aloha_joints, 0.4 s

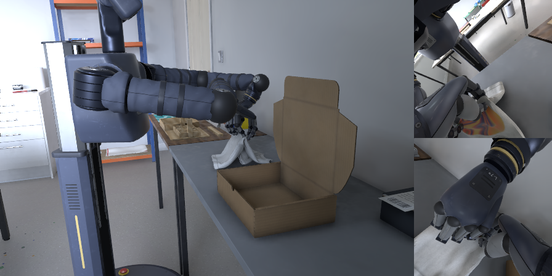R joints 79 -5 -87 92 44 -86 76, 473 179 118, 0 -1 -100, 94 33 -1, 0, tips 16 47 120, 19 61 126, 5 60 126, -13 53 122, -27 55 109. L joints 79 51 -82 90 116 -108 -116, 440 266 118, 0 0 -100, 94 34 0, 2, tips 13 -43 122, 20 -60 125, 3 -59 125, -12 -54 122, -27 -55 109. Torso joints 637. Base. Camera 419 -1044 433, -7 96 -25, 100 7 -4
[1.377, 0.885, -1.424, 1.578, 2.021, -1.883, -2.019, 0.02, 0.013, -0.043, 0.122, 0.020, -0.060, 0.125, 0.003, -0.059, 0.125, -0.012, -0.054, 0.122, -0.027, -0.055, 0.109, 1.381, -0.082, -1.519, 1.601, 0.762, -1.493, 1.329, 0.00, 0.016, 0.047, 0.120, 0.019, 0.061, 0.126, 0.005, 0.060, 0.126, -0.013, 0.053, 0.122, -0.027, 0.055, 0.109, 0.637, 0.000, 0.000, 0.000]

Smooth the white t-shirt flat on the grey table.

[1.477, 0.894, -1.489, 1.588, 2.089, -1.887, -2.005, 0.00, 0.021, -0.079, 0.100, 0.020, -0.035, 0.114, 0.005, -0.046, 0.119, -0.012, -0.053, 0.121, -0.028, -0.055, 0.109, 1.463, -0.083, -1.521, 1.606, 0.843, -1.492, 1.344, 0.01, 0.021, 0.078, 0.100, 0.020, 0.035, 0.114, 0.005, 0.046, 0.119, -0.013, 0.053, 0.122, -0.027, 0.055, 0.109, 0.638, 0.000, 0.000, 0.000]
